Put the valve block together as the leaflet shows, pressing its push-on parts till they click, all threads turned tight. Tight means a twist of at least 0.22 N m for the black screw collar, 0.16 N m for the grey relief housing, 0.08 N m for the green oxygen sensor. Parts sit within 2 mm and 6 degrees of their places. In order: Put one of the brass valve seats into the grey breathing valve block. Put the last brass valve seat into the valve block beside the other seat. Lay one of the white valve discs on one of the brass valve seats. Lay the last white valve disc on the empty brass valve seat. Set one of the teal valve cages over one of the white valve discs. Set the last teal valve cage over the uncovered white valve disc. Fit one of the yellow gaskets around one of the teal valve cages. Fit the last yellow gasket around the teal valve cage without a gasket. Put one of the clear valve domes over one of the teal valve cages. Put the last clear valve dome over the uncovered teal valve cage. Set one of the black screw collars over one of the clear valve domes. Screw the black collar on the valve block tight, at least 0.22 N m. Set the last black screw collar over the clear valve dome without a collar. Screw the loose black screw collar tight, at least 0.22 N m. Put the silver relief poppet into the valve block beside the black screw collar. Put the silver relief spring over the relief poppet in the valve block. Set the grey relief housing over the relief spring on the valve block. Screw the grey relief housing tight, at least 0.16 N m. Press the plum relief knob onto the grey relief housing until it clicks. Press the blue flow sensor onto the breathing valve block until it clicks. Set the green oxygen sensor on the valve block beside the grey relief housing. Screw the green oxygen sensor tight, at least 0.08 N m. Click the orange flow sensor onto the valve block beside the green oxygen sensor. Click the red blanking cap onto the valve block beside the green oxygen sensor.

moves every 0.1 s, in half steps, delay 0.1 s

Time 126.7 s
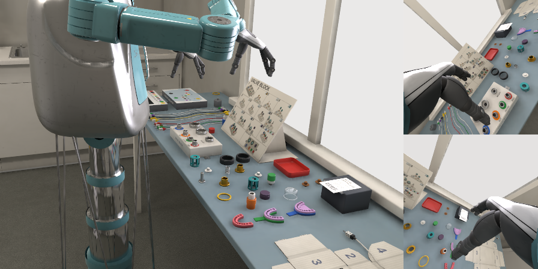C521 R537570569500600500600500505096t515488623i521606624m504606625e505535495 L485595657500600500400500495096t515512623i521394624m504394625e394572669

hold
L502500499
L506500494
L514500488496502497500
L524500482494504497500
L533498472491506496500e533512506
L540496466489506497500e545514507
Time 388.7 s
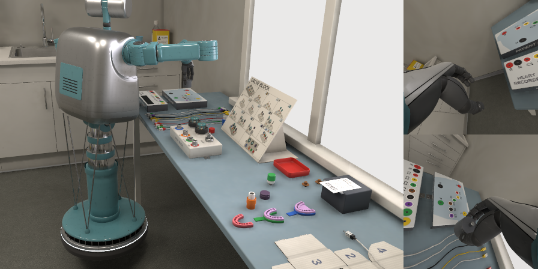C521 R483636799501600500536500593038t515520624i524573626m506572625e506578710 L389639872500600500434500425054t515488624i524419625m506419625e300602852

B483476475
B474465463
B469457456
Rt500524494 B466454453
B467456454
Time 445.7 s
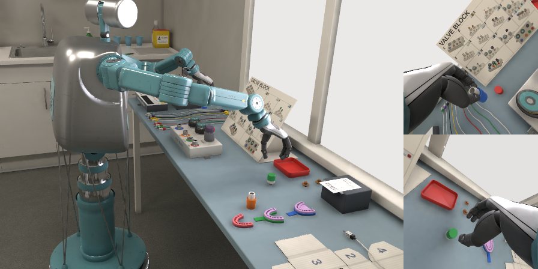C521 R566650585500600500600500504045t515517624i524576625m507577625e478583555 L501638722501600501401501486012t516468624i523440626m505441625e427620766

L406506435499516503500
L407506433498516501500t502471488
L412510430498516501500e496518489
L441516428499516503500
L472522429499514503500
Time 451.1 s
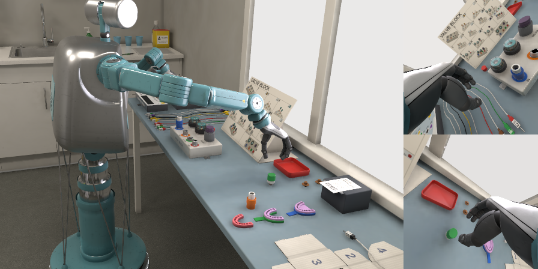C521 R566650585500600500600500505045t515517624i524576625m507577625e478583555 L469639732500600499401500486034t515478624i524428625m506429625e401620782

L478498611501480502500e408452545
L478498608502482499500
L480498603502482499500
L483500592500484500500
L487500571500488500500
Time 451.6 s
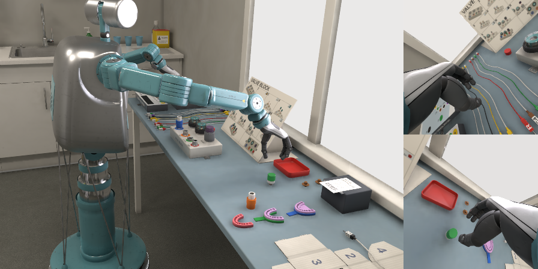C521 R566650585500600500600500505045t515517624i524576625m507577625e478583555 L464638759500600500405500469034t515478624i524428625m506429625e379608791

L491500549500490500500
L496500525
hold
L500500500
hold
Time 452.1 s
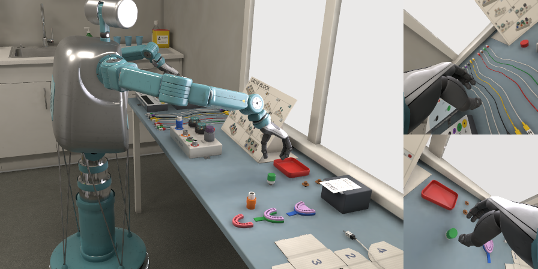C521 R566650585500600500600500505045t515517624i524576625m507577625e478583555 L462638768500600500407500464034t515478624i524428625m506429625e374604791

hold
hold
R499522503t500501500
R499546503t500505500i500498500m500498500
R498562501t500501500i500499500m500499500
R500564500
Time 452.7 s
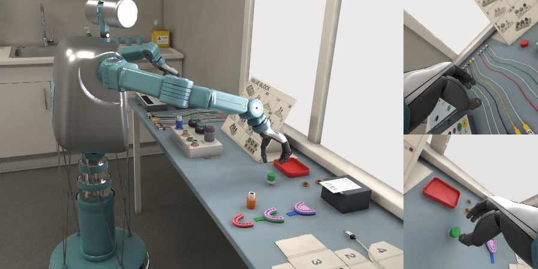C521 R566657585500600500600500505041t515520624i524575625m507576625e479586556 L462639768500600500407500464034t515478624i524428625m506429625e374604791

R500560500
R500554500
R500542500
R500528500e505504509
R500514500
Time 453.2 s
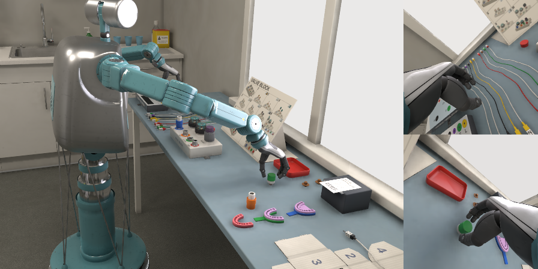C521 R566670585500600500600500505042t515518624i524575625m507576625e482590559 L462638768500600500407500464034t515478624i524428625m506429625e374604791

R500504500
hold
hold
Rt500505500i500496500m500495500
hold
Ri500496500m500495500
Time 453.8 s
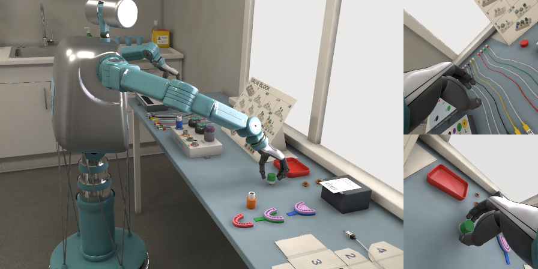C521 R566670585500600500600500505036t515521624i524572625m507572625e482590559 L462639768500600500407500464034t515478624i524428625m506429625e374604791

Rt500504500i500496500m500495500
Rt500504500i500496500m500495500
Rt500504500i500496500m500495500
Rt500505500i500496500m500495500
Rt500500499i500496500m500499500
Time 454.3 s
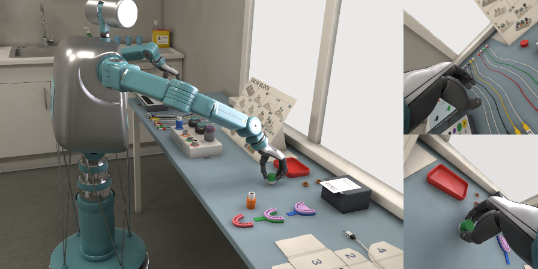C521 R566670585500600500600500505026t515526625i524567625m507566626e482590559 L462638768500600500407500464034t515478624i524428625m506429625e374604791

Ri500495500
Rt500506499i500499500m500497499
Rt501514497i499497499m499494498
hold
Rt501514496i499495498m500493497
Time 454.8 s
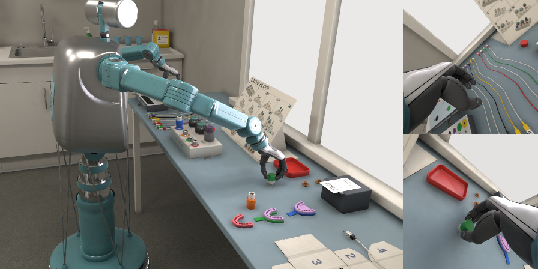C521 R566670585500600500600500505024t515527624i524566625m506566625e482590559 L462638768500600500407500464034t515478624i524428625m506429625e374604791

Rt501514497i499494498m500492497
hold
hold
R500488500
R500474500
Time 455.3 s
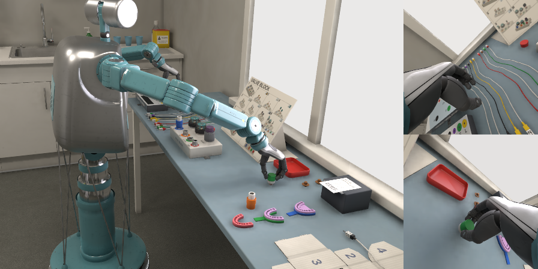C521 R566670585500600500600500505023t515528624i524566625m506565625e482590559 L462639768500600500407500464034t515478624i524428625m506429625e374604791

R500454500
R496440505
R485424515
R468418529
R447434548
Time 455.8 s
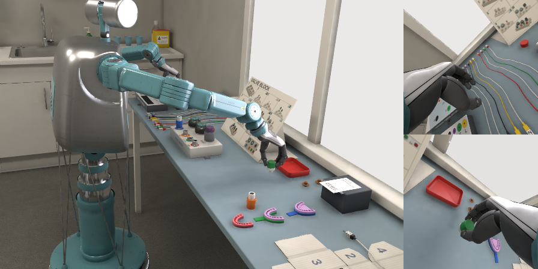C521 R563653588500600500600500505023t515528624i524566625m506565625e477585554 L462639768500600500407500464034t515478624i524428625m506429625e374604791

R430458562t501515496i499493498
R423476571t501517495i499492498m500491497e480488481
R420484575t501519494i499491497m500490496e491490491
R419488576e495496496
R419490576e505494504
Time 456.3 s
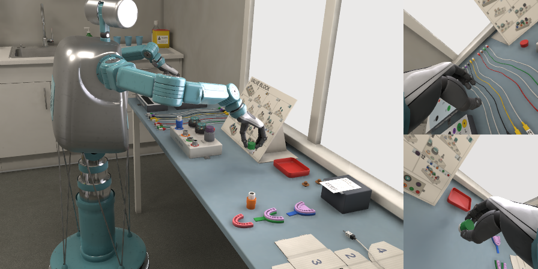C521 R543646606500600500600500504023t515528624i524565625m507565625e473582550 L462638768500600500407500464034t515478624i524428625m506429625e374604791

R419490576
R419488576
R418488574
R419490573
R426494569
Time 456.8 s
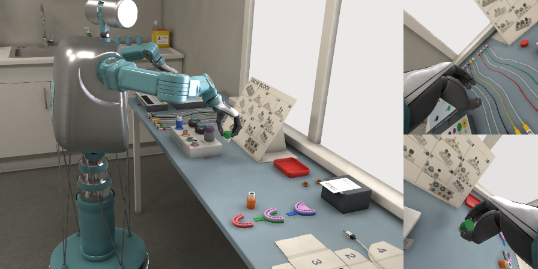C521 R522643626500600500600500504023t515528624i524565625m507565625e478581555 L462638768500600500407500464034t515478624i524428625m506429625e374604791

R436498561e536490544
R455510542e528494533
R474518524e518502524
R490516510e510504513
hold
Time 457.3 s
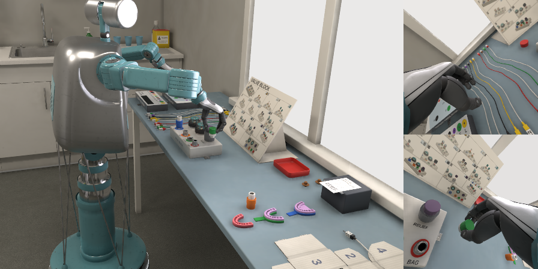C521 R512645636500600500600500504023t515528624i524565625m507565625e484580563 L462638768500600500407500464034t515478624i524428625m506429625e374604791

hold
hold
B496500500
B486500500
B475501499
B473501499
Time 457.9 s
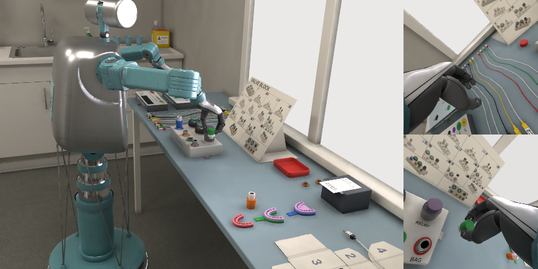C521 R509646635499600500600501505023t515528624i524565625m507565625e479580561 L459639767500600500407500464034t515478624i524428625m506429625e369604790

B483500499
R503502501
R507504501500500500500
hold
hold
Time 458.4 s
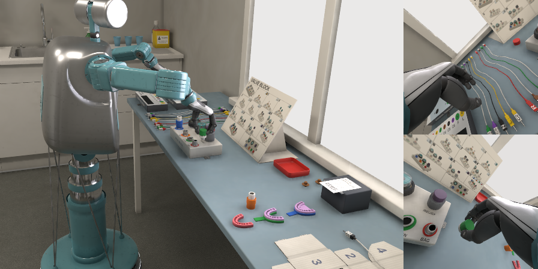C521 R503646632500600500600500504023t515528624i524565625m507565625e475580559 L454639765500600500407500464034t515478624i524428625m506429625e366604788

hold
hold
hold
R498500501
hold
